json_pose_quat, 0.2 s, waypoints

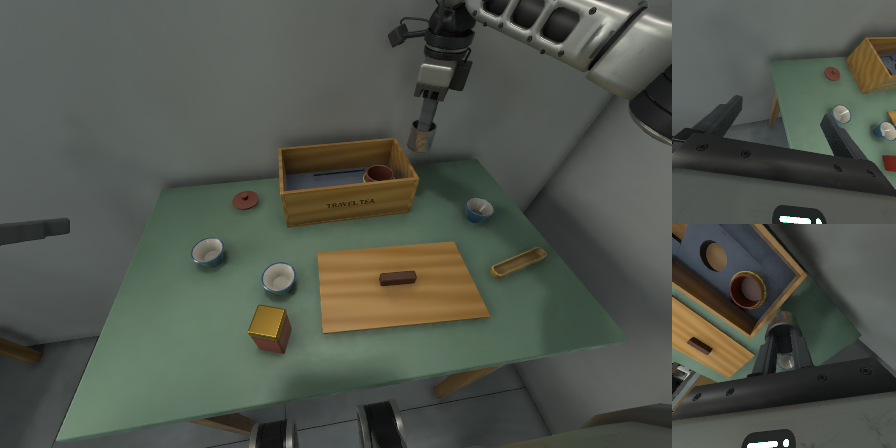R 560 -249 160, 0 0 -100, 83 -56 0, 20. L 411 365 160, 71 -28 -64, -37 -93 0, 110. Base. Head -9 49. Camera 117 -12 418, 65 -10 -75, -15 -99 0
{"right": {"position": [0.560, -0.249, 0.160], "rotation": [0.002, 0.883, 0.469, 0.002], "gripper": 0.020}, "left": {"position": [0.411, 0.365, 0.160], "rotation": [0.079, 0.890, -0.172, 0.415], "gripper": 0.110}, "base": [0.000, 0.000, 0.000], "head": [-0.149, 0.851]}

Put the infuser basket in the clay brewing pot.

{"right": {"position": [0.552, -0.200, 0.157], "rotation": [-0.001, 0.907, 0.420, 0.000], "gripper": 0.026}}
